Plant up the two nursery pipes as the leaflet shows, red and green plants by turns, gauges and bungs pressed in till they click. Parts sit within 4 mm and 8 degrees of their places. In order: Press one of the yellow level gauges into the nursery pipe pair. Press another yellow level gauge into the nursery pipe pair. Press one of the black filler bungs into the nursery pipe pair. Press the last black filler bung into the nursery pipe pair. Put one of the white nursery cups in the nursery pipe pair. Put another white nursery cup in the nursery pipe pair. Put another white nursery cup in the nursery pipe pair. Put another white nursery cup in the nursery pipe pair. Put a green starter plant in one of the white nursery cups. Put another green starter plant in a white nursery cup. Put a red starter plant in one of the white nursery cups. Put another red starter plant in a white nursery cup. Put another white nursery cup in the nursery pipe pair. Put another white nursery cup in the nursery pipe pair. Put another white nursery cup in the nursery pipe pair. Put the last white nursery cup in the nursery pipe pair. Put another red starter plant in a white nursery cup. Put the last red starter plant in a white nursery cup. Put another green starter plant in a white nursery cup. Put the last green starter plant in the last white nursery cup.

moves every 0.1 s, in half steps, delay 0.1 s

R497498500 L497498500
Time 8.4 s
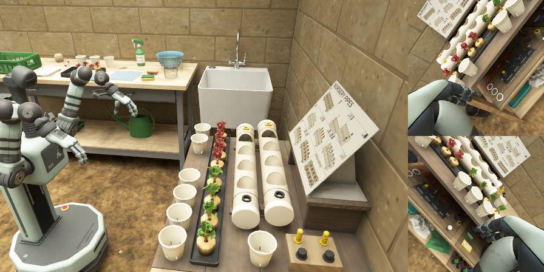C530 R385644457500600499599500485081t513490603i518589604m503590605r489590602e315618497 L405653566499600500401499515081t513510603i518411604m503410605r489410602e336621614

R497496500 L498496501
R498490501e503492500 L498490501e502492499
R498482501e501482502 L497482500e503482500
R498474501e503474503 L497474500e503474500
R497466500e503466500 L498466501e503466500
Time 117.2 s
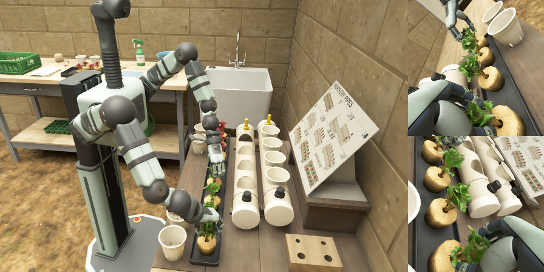C530 R504677404500600500586500551033t513518604i517561605m503565605r489562603e446579417 L513676480501600500473500596030t513482604i518439605m503439605r489441602e484570536

Rt500513497i500491498m501494498 Li499509498m500504499
R497478503 L498480501
R497442503 L498446501
R498410504 L497414503
R495396504 L497400505
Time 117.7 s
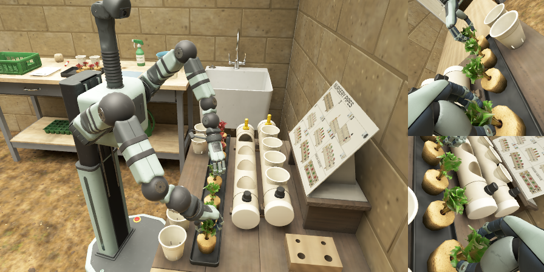C530 R504672404500600500586500551031t513519604i518561605m504565605r490562602e444576418 L513671480501600500473500596029t513481604i517440605m503439605r489441603e482567537

R495394504 L498398504
R498394501 L498398501
R500404500 L500408500
R498418501 L501420502
R500444503 L500446503
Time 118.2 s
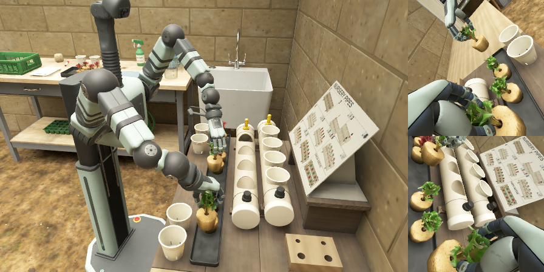C530 R504645404500600500586500551031t513519604i518561605m504565605r490562602e434563423 L513645480501600500473500596029t513481604i517440605m503439605r489441603e470554545

R500474503 L497474503
Lt499486497i500507499r501503499
hold
L500500503
hold
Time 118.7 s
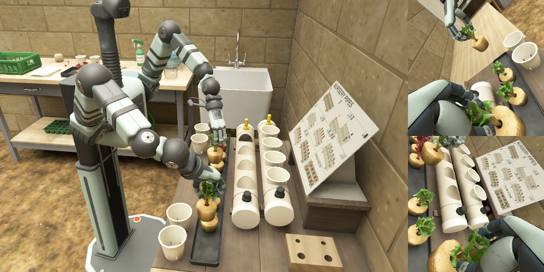C530 R504638404500600500586500551031t513519604i518561605m504565605r490562602e432561424 L513638480501600500473500596029t512481604i518440605m503439605r489440602e467552548

hold
R495496507 L497498505
hold
hold
hold
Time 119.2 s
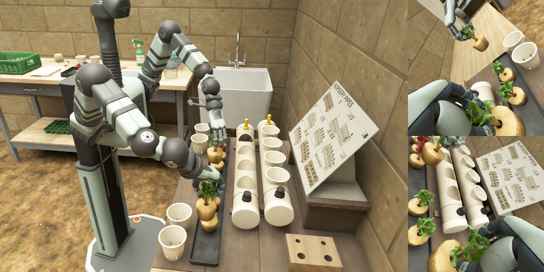C530 R504638404500600500586500551031t513519604i518561605m504565605r490562602e431560425 L513638480501600500473500596029t512481604i518440605m503439605r490440602e467552548

B501503505
B504512519
B507523537
B509530550
B509531552
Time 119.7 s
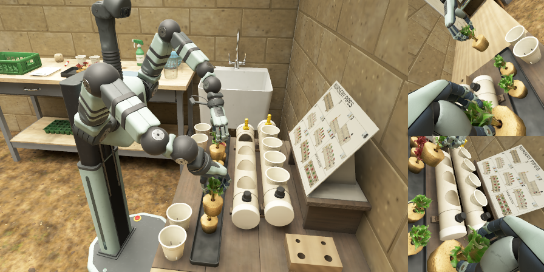C530 R512638412501600501583499555031t513519604i518561605m504565605r490562602e439560431 L517638489501600501468500595029t512481604i518440605m503439605r490440602e468552556

B507527543
B504516526
hold
hold
hold
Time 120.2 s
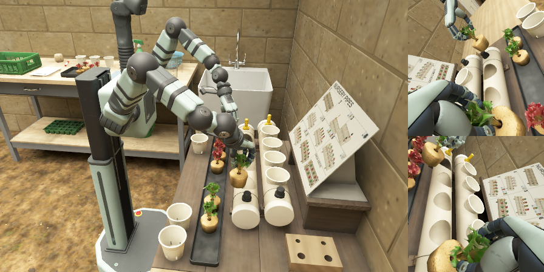C530 R532637440500600499576500565031t513519604i518561605m504565605r490562602e456560446 L527638517500600499456501590029t512481604i518440605m503439605r490440602e469551573

Rt499513498i500493499
hold
hold
hold
hold
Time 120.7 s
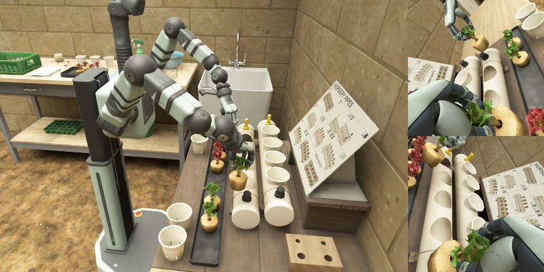C530 R532638439500600500576500565032t513519604i518561605m504565605r490562602e456560446 L527639515500600500456500590029t512481604i518440605m503439605r490440602e469552573

hold
hold
R514482522500506500500 L517480514500492500500
R531466542500512500500 L539464527500484500500
R548466559499520498500 L560464538500476500500
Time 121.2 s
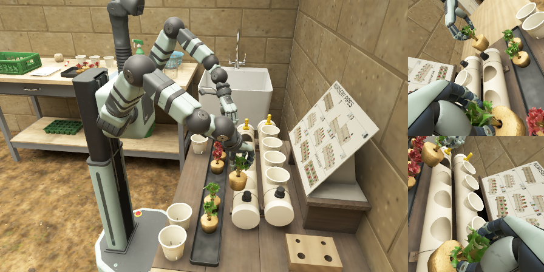C530 R532637439500600501577499564032t513519604i518561605m504565605r490562602e456560446 L528637515501600500454500589029t512481604i518440605m503439605r490440602e469551573

R559476571499524498500 L575474544498470501500
R565486576498526501500 L585484546497468500500
R567492574500526500500 L587488546499468498500
R565496576499526498500 L585492546500466500500
R563496573499526498500 L582494546500466500500
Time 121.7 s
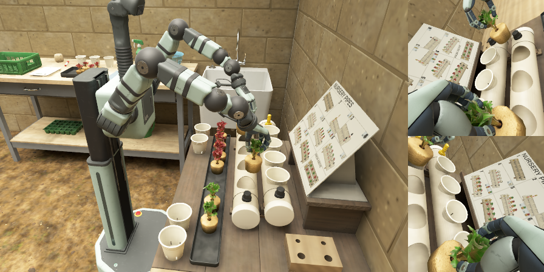C530 R549631457500600500589500546032t512519604i518561605m504565605r490562602e463558459 L548631526500600499433500574029t512481604i518440605m503439605r490440602e474554576

R563498575499526498500 L583496547500466500500
R563500575499524498500 L583498547499466498500
R565504576499524498500 L582502546499466498500
R562508568500524500500 L576506542500470500500
R548514556502520499500 L563514533502476499500
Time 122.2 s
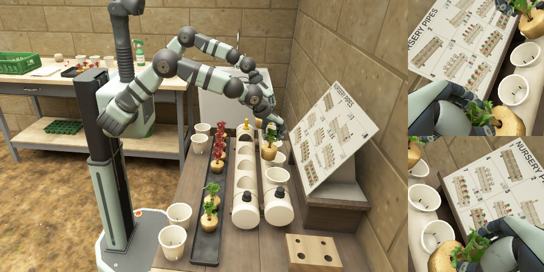C530 R567631476501600499597500525032t512519604i518561605m504565605r490562602e473563474 L571631538500600499413500550029t512481604i518440605m503439605r490440602e484562576

R532518541500514497500 L544518523500482497500
R514512522499508498500 L518512511500490497500
L502502506
R496496498
L496496498
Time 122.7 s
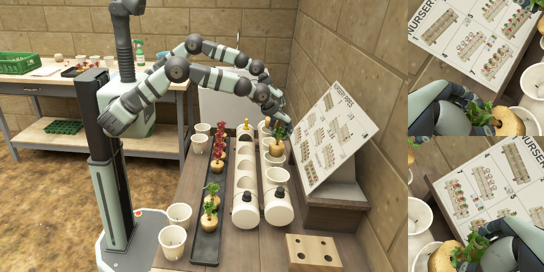C530 R575635486500600499599500513032t512519604i518561605m504565605r490562602e478570481 L581634544500600499407500537029t512481604i518440605m503439605r490440602e490569575

hold
Rt501513497i499492498m499494499
R499500498 L499500498
R499500496 L497498497
hold
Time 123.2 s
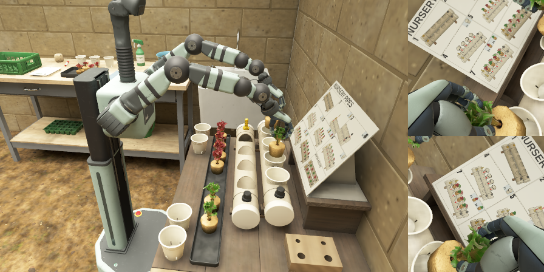C530 R575635485501600499599499513031t513519604i518561605m503565605r490562602e479570481 L581634543500600500407501537029t512481604i518440605m503439605r490440602e490569575

R496498498
L497498500
L497498500
R496506501 L496506501
R494528502503500500500 L494528502499500498500
R493550504506500500500 L493550504497500497500
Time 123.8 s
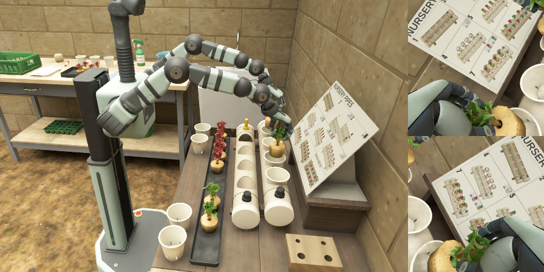C530 R575635485501600499599499513031t513519604i517561605m503565605r490562602e479570480 L581635543501600499407501537029t512481604i518440605m503439605r490440602e490569574

R494564502 L494566502
R496566501 L496570501
R497560500 L496564501
R497548500 L496554501
R496536501 L497540500
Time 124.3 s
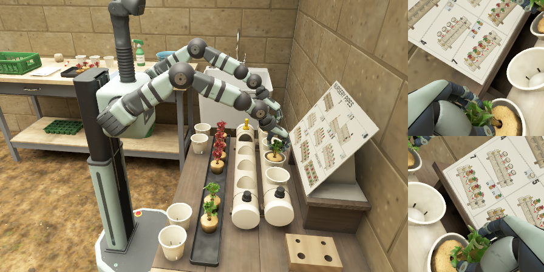C530 R575651485500600502599499513031t513519604i517561605m503565605r490562602e482575480 L581651543502600498407502537029t512481604i518440605m503439605r490440602e494574575

R494526500 L497528500
R497512500t499513497m501494498 L497514500
R497504500
hold
hold
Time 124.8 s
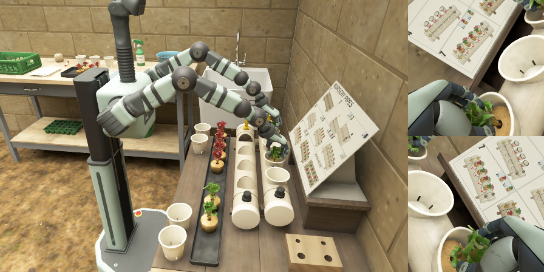C530 R575658485500600502599499513031t512519604i517561605m503565605r490562602e484578480 L581658543502600498407502537029t512481604i518440605m503439605r490440602e496577574

hold
hold
R496496501 L496498501
L496496501
hold
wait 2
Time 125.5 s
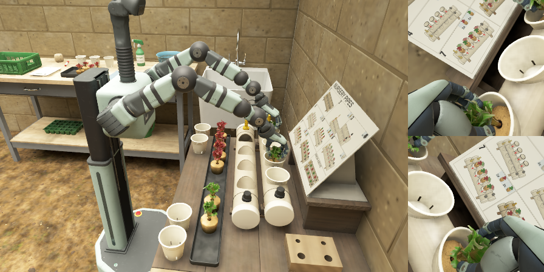C530 R574657485500600502599499513031t512519604i517561605m503565605r490562602e484578480 L581658544502600498407502537029t512481604i518440605m503439605r490440602e496577574

R497500500t500508498i500495499m500496499r500498500 L497500500t500491498i500504500m501503499r500502499
Rt500502500i500499500m500499500r500499500 Lt500498500i500501500m500501500r500501500
Rt500499500i500501500m500501500r500501500 L497500500t500501500i500499500m500499500r500499500
hold
Ri500501500m500501500r500501500 Lt500501500i500499500m500498500r500499500
Rt500499500i500501500m500501500r500501500 Li500499500m500498500r500499500
